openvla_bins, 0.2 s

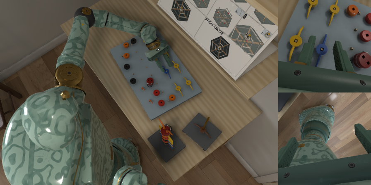R 0 321 841, 11 39 92, 10 91 -40, 110. L 137 -129 1252, 50 78 37, -80 58 -14, 35. Base. Camera 1187, -11 -38 -92

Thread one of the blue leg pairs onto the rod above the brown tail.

128 128 128 128 128 128 255 130 134 143 128 128 128 82 128 128 128
